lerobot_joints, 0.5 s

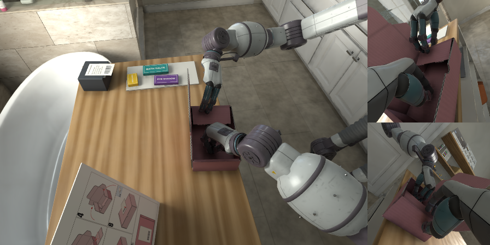R joints 50 34 -23 94 92 -60 -66, 752 -133 76, 33 42 -85, 15 86 48, 29, tips 21 34 153, 30 84 155, 6 82 155. L joints 69 35 -58 97 60 -54 -11, 749 24 23, 13 -6 -99, -52 85 -12, 0, tips 20 -57 151, 29 -67 154, 5 -62 153. Torso joints 495. Base. Camera 897 404 723, -7 -59 -81, -99 14 -2
{"right_j1.pos": 49.7, "right_j2.pos": 34.4, "right_j3.pos": -23.0, "right_j4.pos": 93.7, "right_j5.pos": 92.1, "right_j6.pos": -59.9, "right_j7.pos": -65.8, "right_grip.pos": 24, "right_thumb_x.pos": 21.3, "right_thumb_y.pos": 34.1, "right_thumb_z.pos": 153.4, "right_index_x.pos": 29.8, "right_index_y.pos": 83.8, "right_index_z.pos": 155.3, "right_middle_x.pos": 5.6, "right_middle_y.pos": 82.3, "right_middle_z.pos": 154.6, "left_j1.pos": 69.4, "left_j2.pos": 35.0, "left_j3.pos": -57.7, "left_j4.pos": 96.8, "left_j5.pos": 60.4, "left_j6.pos": -54.4, "left_j7.pos": -10.7, "left_grip.pos": 0, "left_thumb_x.pos": 19.7, "left_thumb_y.pos": -56.7, "left_thumb_z.pos": 151.4, "left_index_x.pos": 28.9, "left_index_y.pos": -66.9, "left_index_z.pos": 154.2, "left_middle_x.pos": 5.3, "left_middle_y.pos": -62.2, "left_middle_z.pos": 153.3, "t1.pos": 495.1, "forward.pos": 0.0, "left.pos": 0.0, "turn_left.pos": 0.0}

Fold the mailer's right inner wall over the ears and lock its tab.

{"right_j1.pos": 55.0, "right_j2.pos": 36.3, "right_j3.pos": -32.2, "right_j4.pos": 99.3, "right_j5.pos": 70.8, "right_j6.pos": -60.5, "right_j7.pos": -56.3, "right_grip.pos": 23, "right_thumb_x.pos": 21.4, "right_thumb_y.pos": 33.8, "right_thumb_z.pos": 153.4, "right_index_x.pos": 29.8, "right_index_y.pos": 82.7, "right_index_z.pos": 155.1, "right_middle_x.pos": 5.3, "right_middle_y.pos": 82.1, "right_middle_z.pos": 154.8, "left_j1.pos": 69.2, "left_j2.pos": 34.7, "left_j3.pos": -58.2, "left_j4.pos": 95.9, "left_j5.pos": 60.2, "left_j6.pos": -54.2, "left_j7.pos": -11.2, "left_grip.pos": 0, "left_thumb_x.pos": 25.3, "left_thumb_y.pos": -82.0, "left_thumb_z.pos": 139.8, "left_index_x.pos": 28.5, "left_index_y.pos": -47.8, "left_index_z.pos": 145.4, "left_middle_x.pos": 6.2, "left_middle_y.pos": -53.9, "left_middle_z.pos": 148.7, "t1.pos": 494.1, "forward.pos": -0.1, "left.pos": -0.1, "turn_left.pos": 0.0}
